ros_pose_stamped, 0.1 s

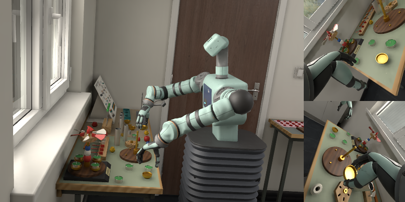R 436 -38 140, 1 -1 -100, 60 80 0, 39, tips 12 11 105, 19 62 105, 5 63 105. L 420 381 113, 0 0 -100, -91 42 0, 61, tips 12 -2 105, 20 -76 105, 5 -76 105. Base. Camera 532 1634 689, -8 -97 -23, -99 6 9
right_pose: {position: {x: 0.4355, y: -0.0378, z: 0.1398}, orientation: {x: 0.318, y: 0.948, z: -0.002, w: 0.003}}
right_gripper: {position: 0.0393}
right_thumb: {thumb_x: 0.0124, thumb_y: 0.0106, thumb_z: 0.1045}
right_index: {index_x: 0.0194, index_y: 0.0625, index_z: 0.1051}
right_middle: {middle_x: 0.0050, middle_y: 0.0625, middle_z: 0.1050}
left_pose: {position: {x: 0.4198, y: 0.3810, z: 0.1133}, orientation: {x: 0.539, y: -0.842, z: -0.001, w: 0.000}}
left_gripper: {position: 0.0607}
left_thumb: {thumb_x: 0.0123, thumb_y: -0.0024, thumb_z: 0.1049}
left_index: {index_x: 0.0204, index_y: -0.0755, index_z: 0.1053}
left_middle: {middle_x: 0.0055, middle_y: -0.0758, middle_z: 0.1053}
base: {forward: 0.0000, left: 0.0000, turn_left: 0.000}

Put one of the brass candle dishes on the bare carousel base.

right_pose: {position: {x: 0.4072, y: -0.0133, z: 0.1236}, orientation: {x: 0.247, y: 0.969, z: -0.003, w: -0.001}}
right_gripper: {position: 0.0245}
right_thumb: {thumb_x: 0.0125, thumb_y: 0.0246, thumb_z: 0.1025}
right_index: {index_x: 0.0192, index_y: 0.0581, index_z: 0.1043}
right_middle: {middle_x: 0.0060, middle_y: 0.0545, middle_z: 0.1030}
left_pose: {position: {x: 0.4203, y: 0.3813, z: 0.1131}, orientation: {x: 0.539, y: -0.842, z: -0.001, w: 0.000}}
left_gripper: {position: 0.0606}
left_thumb: {thumb_x: 0.0124, thumb_y: -0.0033, thumb_z: 0.1049}
left_index: {index_x: 0.0203, index_y: -0.0753, index_z: 0.1053}
left_middle: {middle_x: 0.0054, middle_y: -0.0755, middle_z: 0.1053}
base: {forward: 0.0000, left: -0.0001, turn_left: 0.000}
